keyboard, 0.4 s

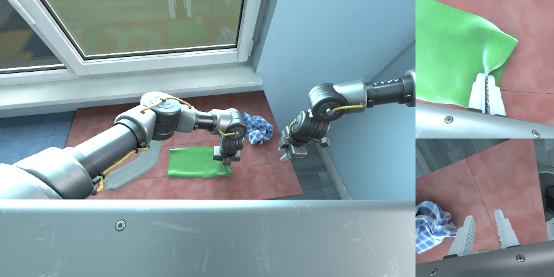R 301 627 274, 0 100 0, 0 0 -100, 32. L 75 744 281, -4 100 0, 100 4 -5, 2. Base. Head 0 61. Camera 1549, 0 88 48, 100 0 0

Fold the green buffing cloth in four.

L> d2 f1 w1 z46
